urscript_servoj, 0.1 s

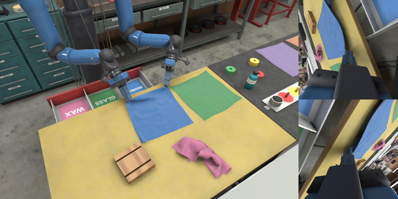R joints -39 0 106 -19 -68 -99, 497 42 853, 65 15 -74, 45 71 54, 2. L joints 28 -2 106 42 -88 -158, 496 268 853, 51 -49 -71, -51 49 -71, 1. Torso joints 668. Base. Camera 1144 -189 1564, -60 33 -73, 47 88 0
servoj([-0.6884, -0.0003, 1.8471, -0.3269, -1.1902, -1.7266]) # right
rq_move(249) # right
servoj([0.4910, -0.0288, 1.8489, 0.7406, -1.5365, -2.7507]) # left
rq_move(251) # left
set_torso([0.668])
set_base([0.000, 0.000, 0.0000])

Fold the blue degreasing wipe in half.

rq_move(184) # right
rq_move(200) # left
set_base([0.000, 0.000, -0.0002])
